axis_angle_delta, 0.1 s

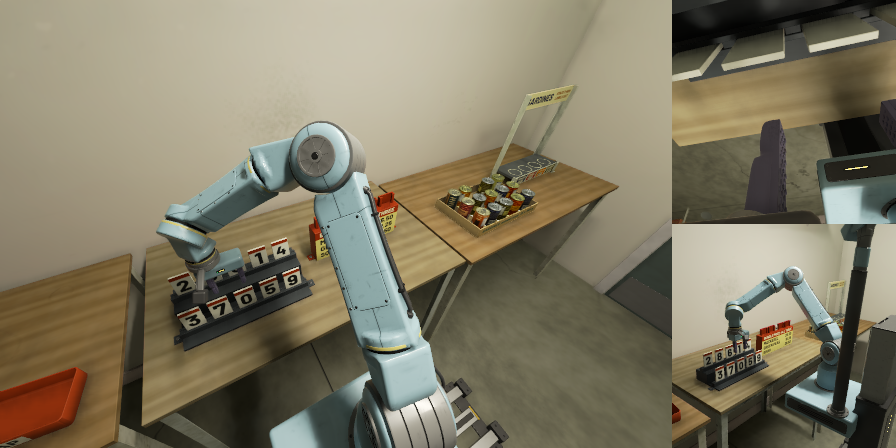R 481 231 983, -5 -1 -100, 1 -100 1, 56. Base. Camera 15 146 1520, 67 -35 -66, -46 -89 0

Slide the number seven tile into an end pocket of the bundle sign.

position: 2.1 3.4 -1.4; rotation: 0.52 -0.85 -0.12 0.3
base: 0.0 0.0 0.0
